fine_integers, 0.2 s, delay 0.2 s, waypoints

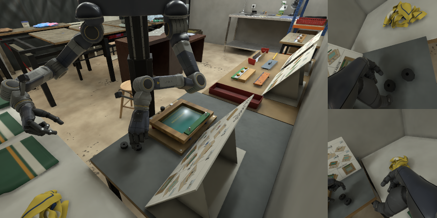R 511 -302 141, 0 82 -57, 100 0 0, 25, tips 15 19 124, 15 74 125, 7 44 74, -10 40 66, -22 39 60. L 521 -6 45, 0 0 -100, -97 23 0, 35, tips 15 -13 124, 15 -82 126, 6 -43 75, -10 -40 66, -21 -39 59. Base. Camera 1029 70 561, -82 6 -58, 8 100 -1
51133,-30191,14054,-16419,-16432,-8586,2486,1510,1930,12425,1543,7446,12514,653,4385,7381,-1023,4005,6569,-2158,3902,5990,52087,-615,4548,19516,-24604,-8,3486,1519,-1265,12443,1501,-8165,12567,638,-4337,7454,-980,-4006,6640,-2097,-3914,5943,0,0,0

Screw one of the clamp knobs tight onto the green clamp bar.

51124,-30194,14055,-16418,-16432,-8585,2372,1519,1931,12427,1549,7415,12510,654,4398,7364,-1030,4096,6514,-2131,3905,5993,52073,-727,2227,19520,-24603,3,2608,1519,-1768,12443,1502,-7371,12568,639,-4340,7486,-912,-4009,6603,-2069,-3914,5942,-25,-6,-1
